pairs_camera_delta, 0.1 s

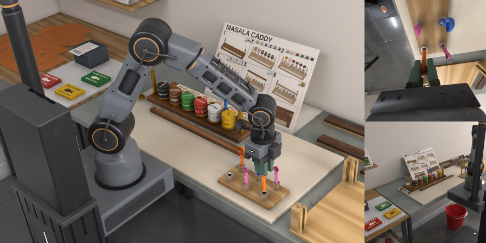R 229 129 1511, 11 83 55, 70 -45 55, 13. Base. Camera 1096, -9 -83 -55

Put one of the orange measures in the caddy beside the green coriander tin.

position x=-8 y=-37 z=-7 rotation rx=+0.6 ry=+3.7 rz=+2.5 grip=-13 | base forward=+0 left=+0 turn_left=+0.0
